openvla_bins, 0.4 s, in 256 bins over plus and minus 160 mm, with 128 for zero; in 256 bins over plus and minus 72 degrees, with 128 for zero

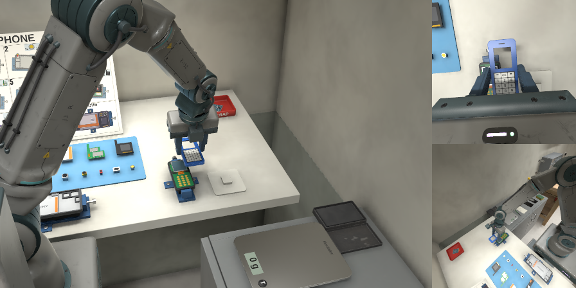R -63 8 1127, -10 61 79, 96 -14 23, 47. Base. Camera 725, 2 -82 -57

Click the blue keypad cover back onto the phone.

114 154 110 128 128 128 86 128 128 128
